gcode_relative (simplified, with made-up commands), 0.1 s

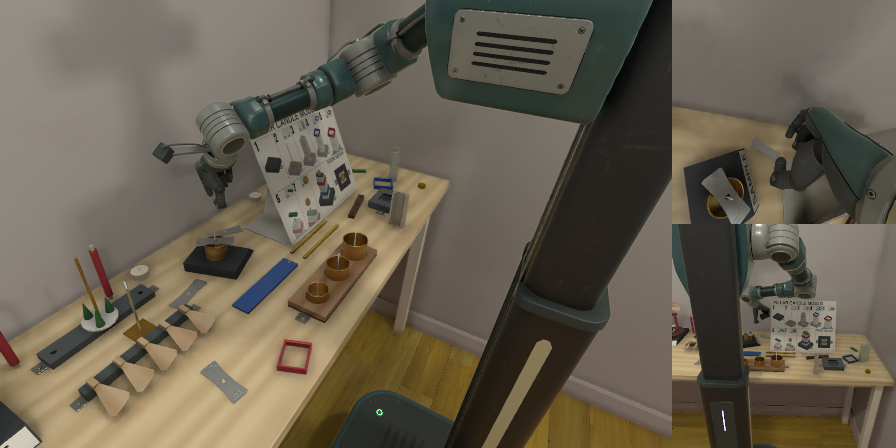R 557 -31 105, -3 -5 -100, 88 -47 0, 20, tips 16 22 106, 17 71 107, 7 43 74, -10 40 66, -21 39 59. Base. Camera 0 478 530, 38 -75 -55, -87 -48 5

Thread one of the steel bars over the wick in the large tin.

G91 G1 X1.8 Y-5.3 Z-11.2 A0.0 B0.0 C0.0 S20.3
